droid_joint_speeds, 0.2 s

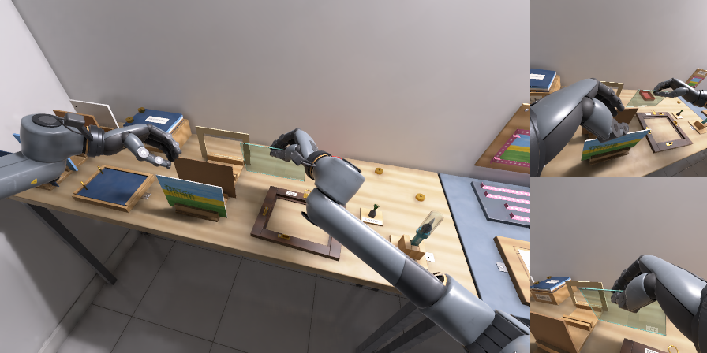R joints 23 33 -38 109 -2 -39 94, 642 -27 1025, 42 69 -59, 91 -27 32, 0, tips 17 39 123, 24 52 124, 6 51 125, -13 50 121. L joints 45 85 -63 91 -20 42 157, 579 223 1055, -20 -78 -59, -97 24 0, 24, tips 17 -27 123, 25 -67 124, 6 -67 124, -14 -67 121. Torso joints 677. Base. Head 0 45. Camera 132 0 1435, 71 0 -70, 0 -100 0

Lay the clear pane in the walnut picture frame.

[-1.04, -0.11, 0.32, 0.38, -1.12, 0.68, -0.15, 1.00, 0.000, 0.000, 0.000, 0.000, 0.000, 0.000, 0.000, 0.000, 0.000, 0.000, 0.000, 0.000, 0.00, 0.00, 0.00, -0.01, 0.01, 0.01, -0.01, 0.75, 0.000, 0.000, 0.000, 0.000, 0.000, 0.000, 0.000, 0.000, 0.000, 0.000, 0.000, 0.000, 0.000, 0.000, 0.000, 0.00, 0.00, 0.00]
